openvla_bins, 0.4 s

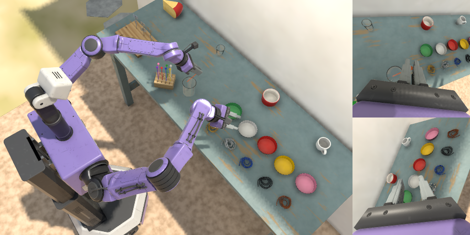R 257 20 1393, 77 24 59, -26 96 -5, 40. L 106 -223 1534, 63 29 72, 25 80 -54, 10. Camera 1504, -1 -46 -89

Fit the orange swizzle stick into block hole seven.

128 128 128 128 128 128 108 85 82 140 106 161 153 0
